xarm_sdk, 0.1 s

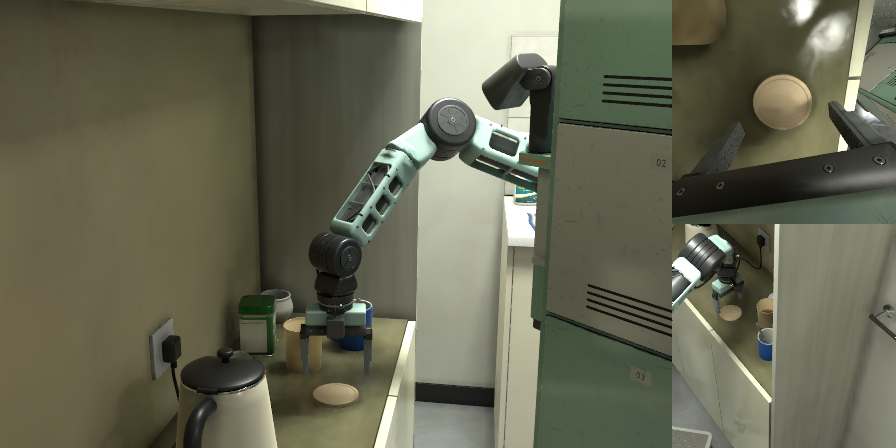R 409 436 63, 0 0 -100, -59 -81 0, 104. Camera -682 1170 672, 80 -54 -24, -56 -83 -1
arm.set_servo_cartesian([409.5, 436.3, 63.3, 179.8, -0.1, -35.9])
arm.set_gripper_position(801)

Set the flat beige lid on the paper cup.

arm.set_servo_cartesian([409.4, 437.3, 46.7, 179.8, -0.1, -35.9])
